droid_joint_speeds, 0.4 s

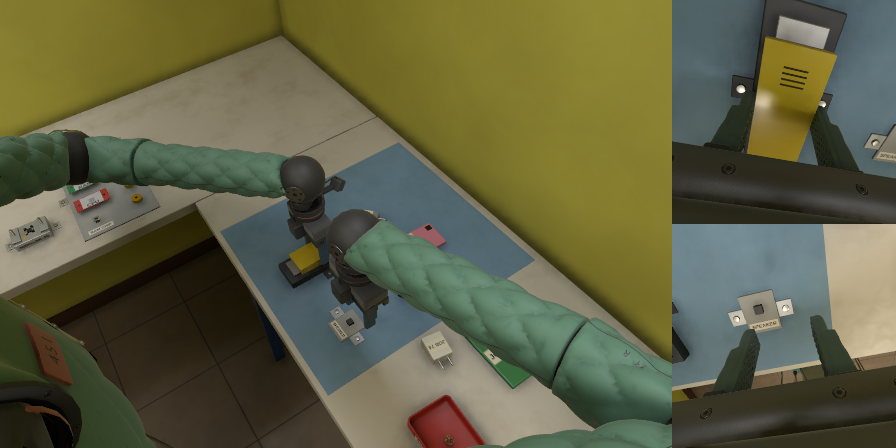R joints 74 39 -103 124 66 -79 103, 554 -72 103, 0 -1 -100, -25 -97 1, 50. L joints 41 40 -65 113 54 -91 49, 633 122 41, 1 -5 -100, -25 -97 5, 52. Torso joints 858. Camera 201 -411 922, 44 48 -76, 68 -73 -6

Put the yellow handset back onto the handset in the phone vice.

[0.00, 0.00, 0.00, 0.00, 0.00, 0.00, 0.00, 0.55, 0.01, -0.03, -0.02, -0.04, -0.02, -0.02, 0.01, 0.62, 0.000]
